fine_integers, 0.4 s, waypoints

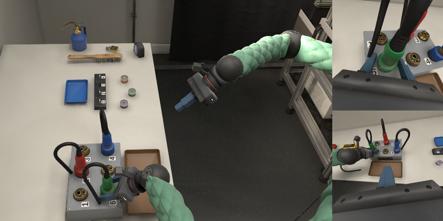R 628 430 312, 29 71 -64, 93 -38 0, 0. L 634 729 105, 64 42 -64, 55 -84 0, 59. Camera 45 1106 1183, 49 -51 -71, -67 -74 8
62812,43005,31190,-20568,-13893,-9700,0,63410,72912,10491,-25353,-7529,-11846,5911

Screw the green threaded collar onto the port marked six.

62847,43043,31146,-20566,-13900,-9707,0,63420,73015,10370,-20487,-14023,-9560,5914
